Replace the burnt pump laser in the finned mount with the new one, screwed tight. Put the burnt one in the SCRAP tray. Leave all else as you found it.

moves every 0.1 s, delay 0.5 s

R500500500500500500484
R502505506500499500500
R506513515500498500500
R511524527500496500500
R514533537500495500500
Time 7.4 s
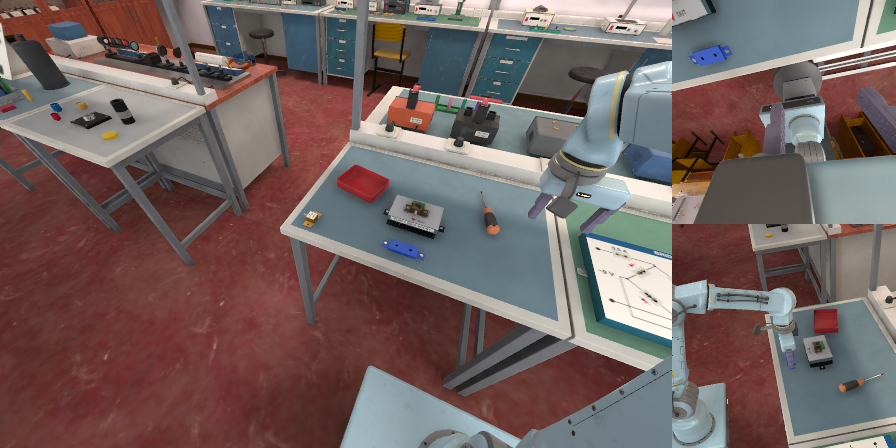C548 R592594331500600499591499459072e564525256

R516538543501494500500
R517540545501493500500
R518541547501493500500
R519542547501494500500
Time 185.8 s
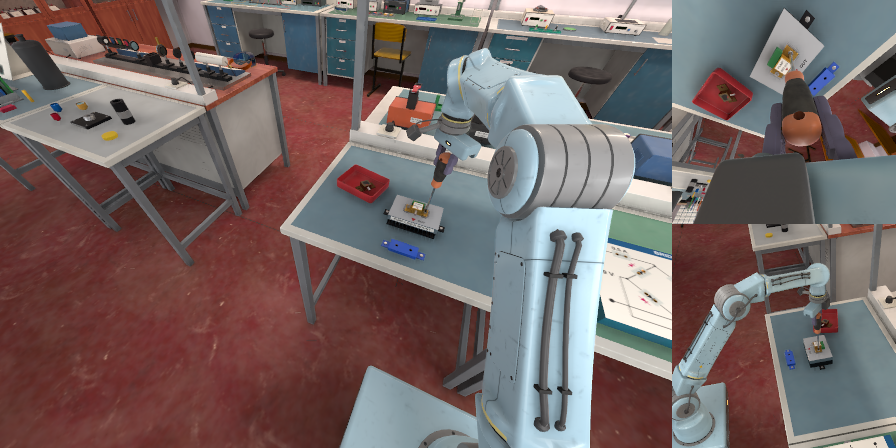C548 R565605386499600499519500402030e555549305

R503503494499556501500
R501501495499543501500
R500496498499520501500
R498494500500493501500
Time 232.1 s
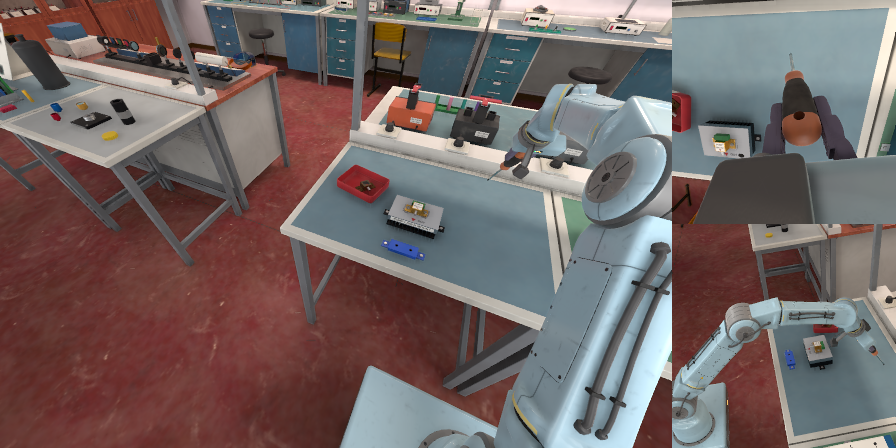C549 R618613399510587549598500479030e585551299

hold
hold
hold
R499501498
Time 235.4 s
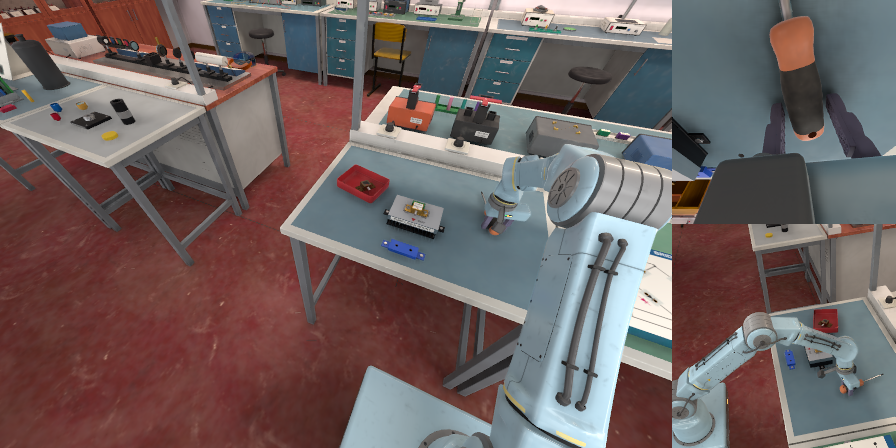C548 R613656378501600500598499480042e587564311

R500455500
R500460499
R500468500
R500480501500499501500
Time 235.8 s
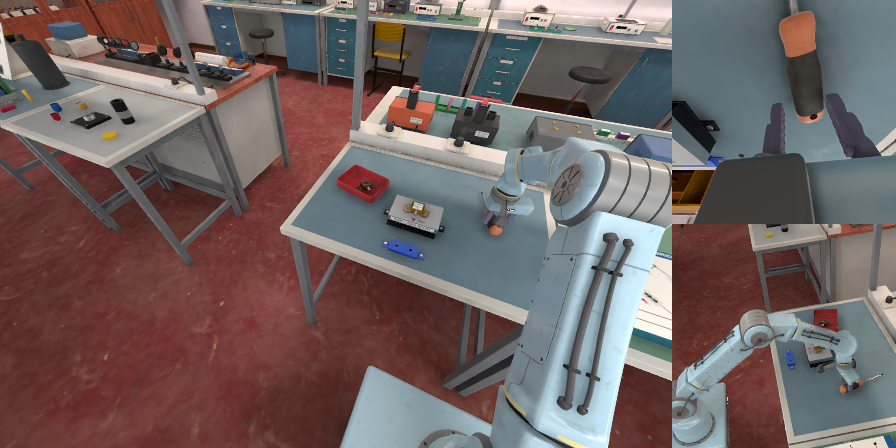C548 R612646378501600500598499480042e585559309

R500487500
hold
R500499500
R500500500
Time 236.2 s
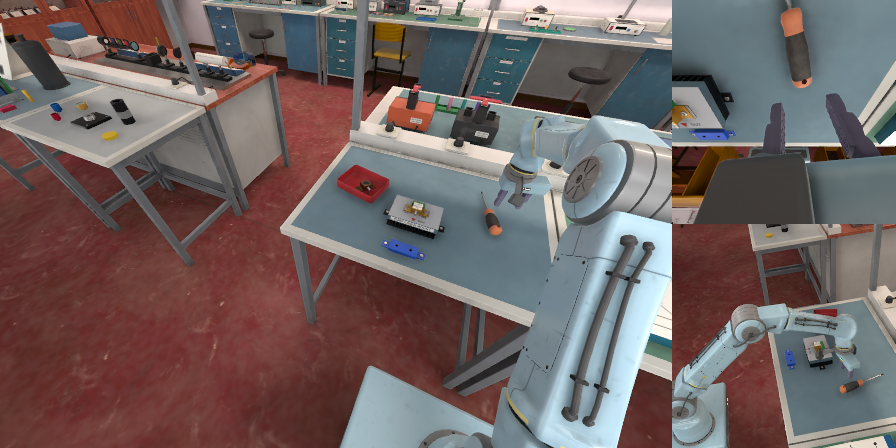C548 R612629378501600500598499480042e583554304

hold
hold
hold
hold
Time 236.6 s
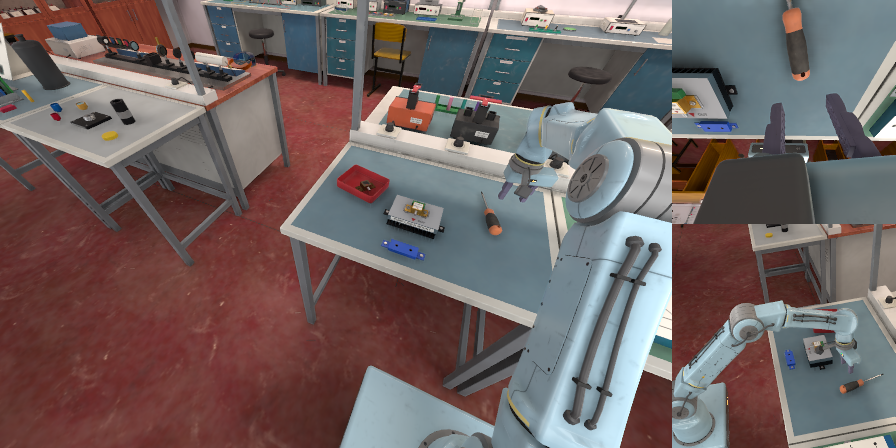C549 R612625378500600500598500480042e583554304

hold
hold
hold
hold
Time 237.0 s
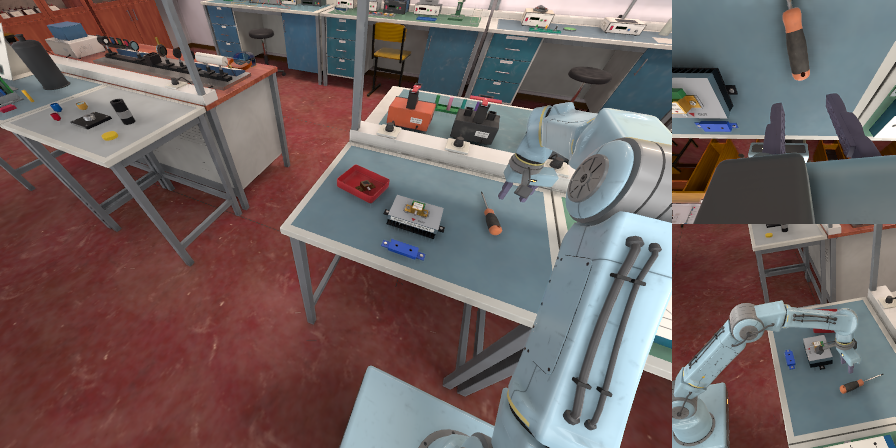C548 R612625378500600500598500480042e583554304

hold
hold
hold
hold
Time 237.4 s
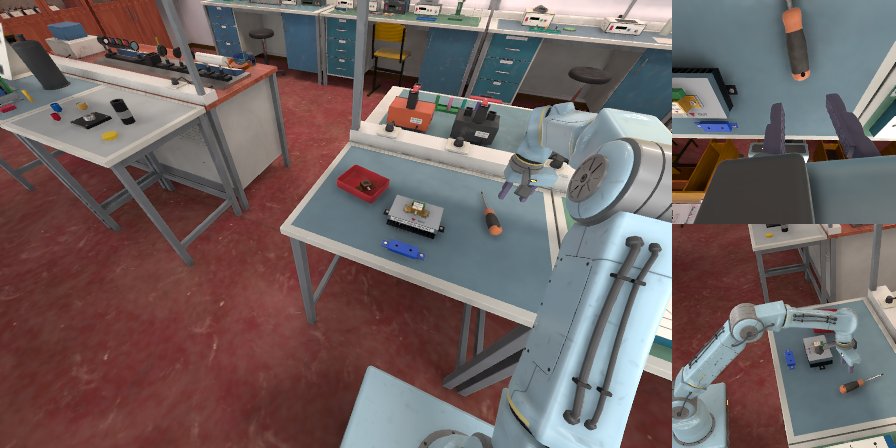C548 R612625378500600500598500480042e583554304

done
